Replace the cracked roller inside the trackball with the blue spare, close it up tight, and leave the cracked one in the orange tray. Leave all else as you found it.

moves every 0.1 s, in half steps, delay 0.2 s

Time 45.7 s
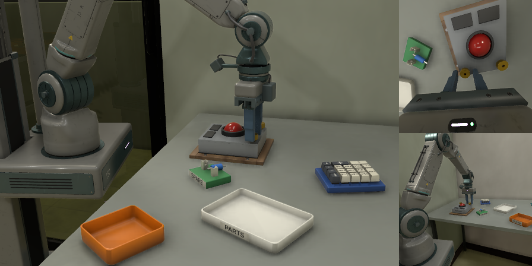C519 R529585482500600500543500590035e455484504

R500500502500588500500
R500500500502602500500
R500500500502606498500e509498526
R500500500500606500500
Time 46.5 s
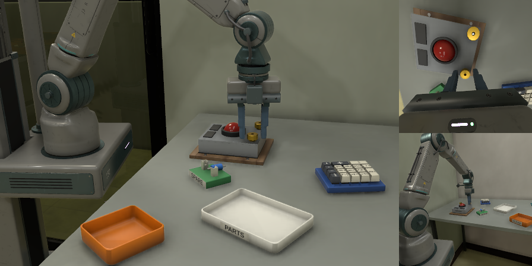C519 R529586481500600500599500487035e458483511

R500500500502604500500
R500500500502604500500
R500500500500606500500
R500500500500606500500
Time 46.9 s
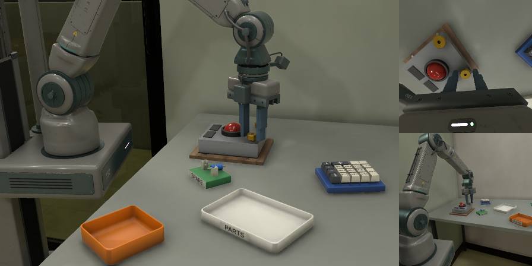C519 R529586481500600500560500420035e460483515

R500500500502604500500
R500500500502604500500
R500500500500606500500e511504527
R500500500500606500500
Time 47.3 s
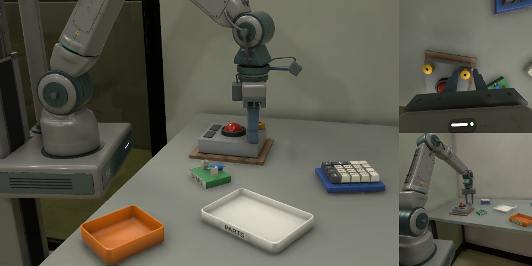C519 R529586481500600500484500401035e461484519

R500500500502606500500
R498500498502606500500
R500500500500604500500
R500500500500604500500
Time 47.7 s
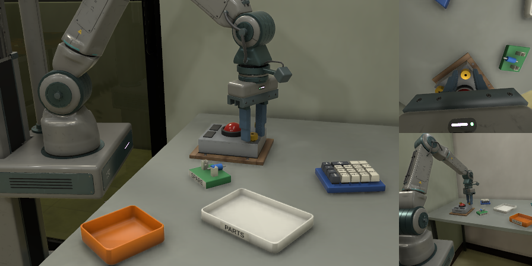C519 R529586481500600500418500443035e464485525

R500500500500606500500
R500500500502606500500e518512531
R500500500502604500500
R500500500500604500500
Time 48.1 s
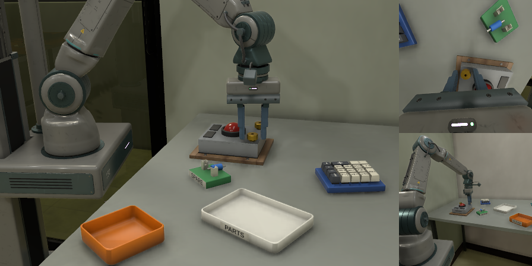C519 R529586481500600500402500519035e467486530

R500500500500606500500
R500502500500606500500
R500502500502604500500
R500500500502604500500
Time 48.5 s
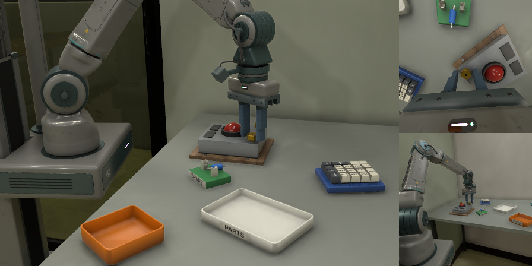C519 R529585481500600500437500577035e470489536

R500500500500606500500
R500500500500596500500e524526535
R500500500500578500500
R500500500500550502500
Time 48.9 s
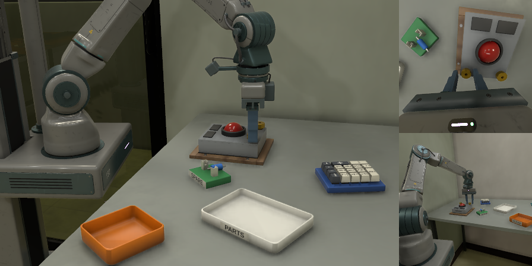C519 R529586481500600500521500598035e475494543

R500500500500522500500
hold
hold
hold
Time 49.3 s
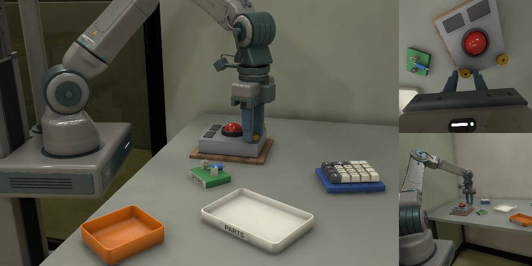C519 R529586481500600500558500581035e478497547

R498500500500500500491
hold
R500500498500500500491
hold
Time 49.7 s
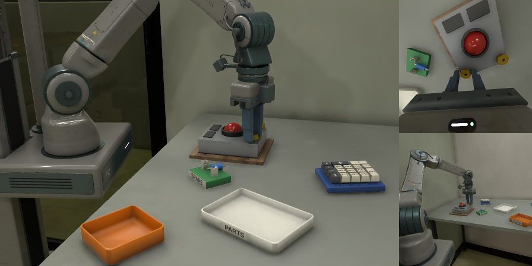C519 R528586481500600500558500581026e478497547

R500500498500500500491
hold
R500500498500484500500
R500500498500460500500
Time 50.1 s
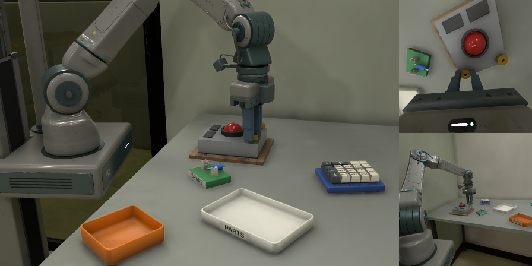C519 R528586481500600500558500581023e478497547

R500500498500432500500
R500500498500408500500
R500500498498396500500
R500500498498392500500
